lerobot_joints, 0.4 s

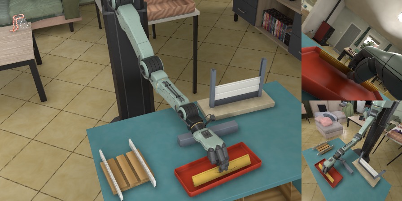R joints -25 46 43 -6 -19 6, 880 389 845, 50 22 -84, 77 33 55, 4, tips 20 43 148, 30 66 150, 8 66 150, -13 52 67. Torso joints 551. Camera 1800 155 1900, -80 -2 -61, 3 100 -7
{"j1.pos": -25.2, "j2.pos": 46.3, "j3.pos": 42.9, "j4.pos": -5.6, "j5.pos": -19.1, "j6.pos": 5.8, "grip.pos": 3, "thumb_x.pos": 19.7, "thumb_y.pos": 43.1, "thumb_z.pos": 148.5, "index_x.pos": 29.8, "index_y.pos": 66.1, "index_z.pos": 150.1, "middle_x.pos": 8.3, "middle_y.pos": 65.8, "middle_z.pos": 150.1, "ring_x.pos": -13.4, "ring_y.pos": 52.0, "ring_z.pos": 67.1, "t1.pos": 550.6}

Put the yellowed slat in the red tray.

{"j1.pos": -25.2, "j2.pos": 46.7, "j3.pos": 41.0, "j4.pos": -6.1, "j5.pos": -17.5, "j6.pos": 6.4, "grip.pos": 0, "thumb_x.pos": 22.7, "thumb_y.pos": 65.0, "thumb_z.pos": 140.5, "index_x.pos": 27.9, "index_y.pos": 54.9, "index_z.pos": 145.9, "middle_x.pos": 7.5, "middle_y.pos": 55.6, "middle_z.pos": 145.3, "ring_x.pos": -13.4, "ring_y.pos": 52.1, "ring_z.pos": 67.2, "t1.pos": 550.7}
